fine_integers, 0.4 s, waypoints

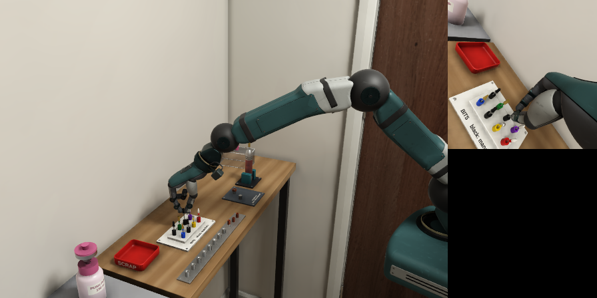R 616 393 63, 0 0 -100, 83 56 0, 0, tips 15 39 124, 16 56 125, 7 44 69. Camera -141 1071 661, 62 -69 -39, -74 -67 0
61633,39254,6277,-14773,-27716,13,0,1544,3876,12420,1603,5648,12504,651,4384,6930

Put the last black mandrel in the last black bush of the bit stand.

61416,39131,5352,-14792,-27725,23,33,1544,3976,12420,1596,5540,12478,644,4381,6983
